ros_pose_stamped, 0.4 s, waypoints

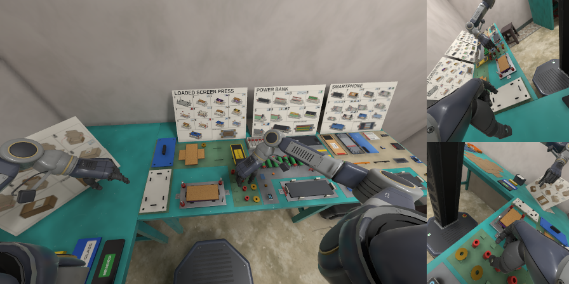R 372 -169 68, -16 -4 -99, -27 96 1, 16, tips 15 25 125, 15 69 126, 6 43 74, -9 40 66, -21 39 60. L 364 341 170, 0 0 -100, -18 98 0, 54, tips 15 0 124, 15 -94 125, 6 -44 74, -10 -40 66, -21 -40 59. Base. Camera 111 -6 667, 65 -6 -76, -8 -100 0
right_pose: {position: {x: 0.3725, y: -0.1693, z: 0.0682}, orientation: {x: 0.134, y: -0.988, z: 0.007, w: 0.083}}
right_gripper: {position: 0.0165}
right_thumb: {thumb_x: 0.0150, thumb_y: 0.0248, thumb_z: 0.1246}
right_index: {index_x: 0.0150, index_y: 0.0691, index_z: 0.1257}
right_middle: {middle_x: 0.0062, middle_y: 0.0435, middle_z: 0.0740}
right_ring: {ring_x: -0.0095, ring_y: 0.0405, ring_z: 0.0662}
right_little: {little_x: -0.0213, little_y: 0.0389, little_z: 0.0595}
left_pose: {position: {x: 0.3641, y: 0.3408, z: 0.1703}, orientation: {x: 0.088, y: -0.996, z: 0.002, w: 0.000}}
left_gripper: {position: 0.0542}
left_thumb: {thumb_x: 0.0152, thumb_y: 0.0003, thumb_z: 0.1245}
left_index: {index_x: 0.0154, index_y: -0.0940, index_z: 0.1254}
left_middle: {middle_x: 0.0062, middle_y: -0.0437, middle_z: 0.0742}
left_ring: {ring_x: -0.0099, ring_y: -0.0401, ring_z: 0.0661}
left_little: {little_x: -0.0211, little_y: -0.0396, little_z: 0.0593}
base: {forward: 0.0000, left: 0.0000, turn_left: 0.000}

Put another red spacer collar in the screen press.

right_pose: {position: {x: 0.3699, y: -0.1743, z: 0.0605}, orientation: {x: 0.154, y: -0.984, z: 0.011, w: 0.085}}
right_gripper: {position: 0.0159}
right_thumb: {thumb_x: 0.0152, thumb_y: 0.0250, thumb_z: 0.1246}
right_index: {index_x: 0.0148, index_y: 0.0691, index_z: 0.1256}
right_middle: {middle_x: 0.0062, middle_y: 0.0431, middle_z: 0.0737}
right_ring: {ring_x: -0.0095, ring_y: 0.0405, ring_z: 0.0664}
right_little: {little_x: -0.0212, little_y: 0.0392, little_z: 0.0588}
left_pose: {position: {x: 0.3639, y: 0.3409, z: 0.1702}, orientation: {x: 0.088, y: -0.996, z: 0.003, w: 0.000}}
left_gripper: {position: 0.0544}
left_index: {index_x: 0.0154, index_y: -0.0942, index_z: 0.1254}
left_middle: {middle_x: 0.0062, middle_y: -0.0438, middle_z: 0.0736}
left_ring: {ring_x: -0.0099, ring_y: -0.0400, ring_z: 0.0655}
left_little: {little_x: -0.0208, little_y: -0.0396, little_z: 0.0594}
base: {forward: 0.0001, left: 0.0000, turn_left: 0.000}
